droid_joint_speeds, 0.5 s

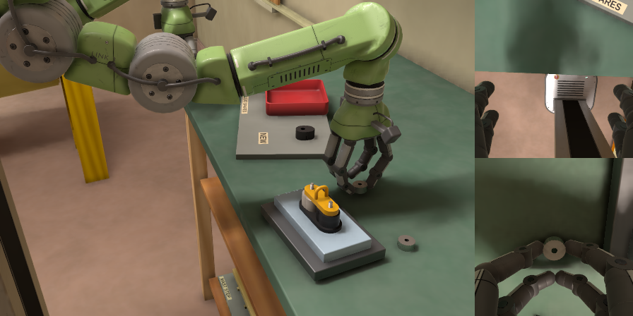R joints 11 8 49 47 133 130 -63, 561 -289 23, 0 0 -100, -100 -9 0, 21, tips 18 -18 146, 18 19 147, -18 8 143, -18 -6 143. L joints -9 -54 87 83 114 155 -148, 356 154 96, 0 0 -100, 0 -100 0, 126, tips 18 74 147, 18 -74 147, -18 -74 147, -18 74 147. Torso joints 842. Base. Camera 168 -927 491, 24 83 -50, 95 -30 -3

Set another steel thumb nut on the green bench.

[0.00, 0.00, -0.03, 0.00, 0.02, -0.03, 0.02, 0.95, 0.000, 0.000, 0.000, 0.000, 0.000, 0.000, 0.000, 0.000, 0.000, 0.000, 0.000, 0.000, 0.00, 0.00, 0.00, 0.00, 0.00, 0.00, 0.00, 0.00, 0.000, 0.000, 0.000, 0.000, 0.000, 0.000, 0.000, 0.000, 0.000, 0.000, 0.000, 0.000, 0.000, 0.000, 0.000, 0.000]
